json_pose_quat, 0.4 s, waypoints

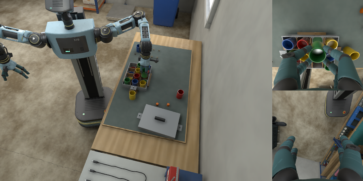R 296 -369 232, 0 0 -100, 0 100 0, 112, tips 19 -66 131, 19 66 131, -19 66 131, -19 -66 131. L 290 487 148, 0 0 -100, 93 -37 0, 26, tips 19 20 131, 19 -22 131, -19 -21 131, -19 20 130. Base. Camera 1207 276 1135, -60 10 -80, 15 99 1
{"right": {"position": [0.296, -0.369, 0.232], "rotation": [0.001, 0.000, -1.000, 0.000], "gripper": 0.112, "thumb": [0.019, -0.066, 0.131], "index": [0.019, 0.066, 0.131], "middle": [-0.019, 0.066, 0.131], "ring": [-0.019, -0.066, 0.131]}, "left": {"position": [0.290, 0.487, 0.148], "rotation": [0.000, -0.828, -0.561, 0.000], "gripper": 0.026, "thumb": [0.019, 0.020, 0.131], "index": [0.019, -0.022, 0.131], "middle": [-0.019, -0.021, 0.131], "ring": [-0.019, 0.020, 0.130]}, "base": [0.000, 0.000, 0.000]}

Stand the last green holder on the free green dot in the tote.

{"right": {"position": [0.296, -0.370, 0.232], "rotation": [0.000, 0.000, -1.000, 0.000]}, "left": {"position": [0.290, 0.487, 0.106], "rotation": [0.000, -0.829, -0.559, -0.003], "gripper": 0.012, "thumb": [0.018, 0.011, 0.128], "index": [0.019, -0.007, 0.126], "middle": [-0.019, -0.007, 0.126], "ring": [-0.019, 0.007, 0.126]}, "base": [-0.001, -0.001, 0.000]}
